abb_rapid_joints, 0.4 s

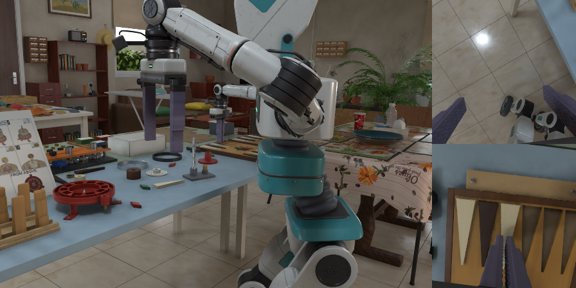R joints 74 87 -72 45 88 -90 -6, 296 -765 51, 0 0 -100, -59 -81 0, 5. L joints 144 74 -113 101 -69 116 -117, 360 419 271, 0 0 -100, 56 -83 0, 128. Torso joints 289. Base. Camera 201 1207 427, 6 -98 -20, -100 -6 3
T_ROB_R: MoveAbsJ [73.6,86.6,-72.2,44.8,88.1,-90.5,-5.9], vmax, fine, tool0;
T_ROB_R: g_MoveTo 4.8;
T_ROB_L: MoveAbsJ [144.4,73.7,-113.4,101.2,-69.3,115.6,-116.5], vmax, fine, tool0;
T_ROB_L: g_MoveTo 128.0;
Set_torso [289.3];
Set_base [0.0,0.0,0.0];

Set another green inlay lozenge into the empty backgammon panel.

T_ROB_R: MoveAbsJ [73.1,94.8,-70.2,70.2,90.4,-93.3,27.8], vmax, fine, tool0;
T_ROB_R: g_MoveTo 39.8;
T_ROB_L: MoveAbsJ [144.3,73.7,-113.4,101.2,-69.3,115.5,-116.5], vmax, fine, tool0;
Set_base [0.0,0.1,0.0];
